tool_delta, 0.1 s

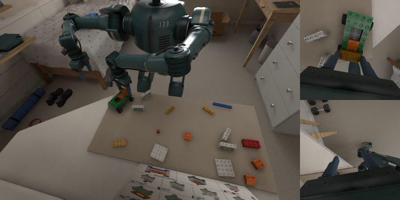R -412 522 614, 0 100 0, 18 0 98, 70. L -189 575 520, 0 100 0, -80 0 60, 63. Base. Camera 653, -6 79 61, 100 7 0

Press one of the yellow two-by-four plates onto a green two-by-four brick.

R500500500 L500501506500500500490 B500500500
